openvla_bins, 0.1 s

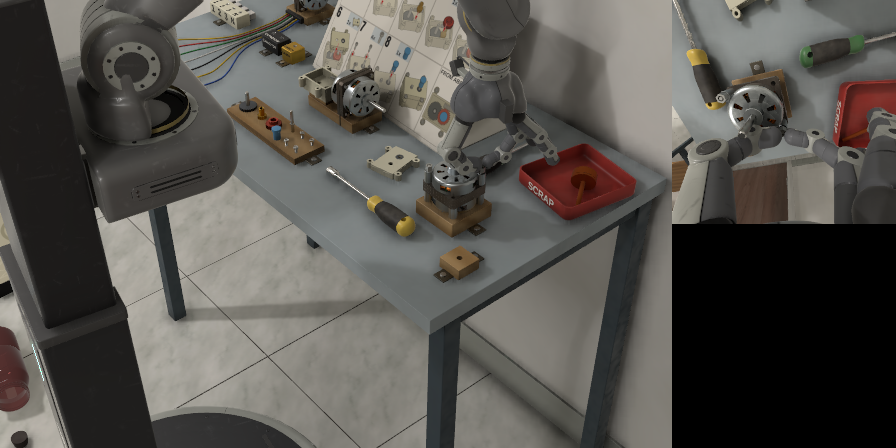R 236 -93 1616, 4 78 62, 92 -26 28, 3, tips 0 -15 158, 30 112 167, 0 11 160, -30 111 167. Camera 1046, -4 -78 -62

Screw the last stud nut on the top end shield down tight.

128 128 128 128 126 126 0 128 124 131 128 129 127 128 134 131 128 129 128
